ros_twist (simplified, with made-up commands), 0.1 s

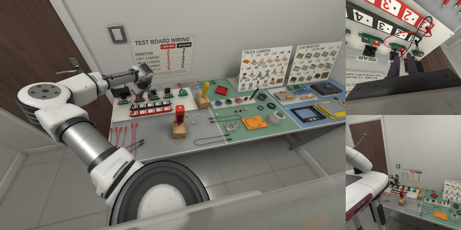R 839 80 135, 35 29 -89, -64 77 0, 19. Base. Head -11 52. Camera 243 -15 654, 60 -12 -79, -20 -98 0

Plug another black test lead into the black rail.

twist: {linear: {x: -0.165, y: 0.042, z: 0.013}, angular: {x: -0.59, y: 0.48, z: 0.79}}
gripper: {position: 0.016}
cmd_vel: {linear: {x: 0.000, y: 0.000}, angular: {z: 0.00}}
head: {pan: 0.00, tilt: 0.00}
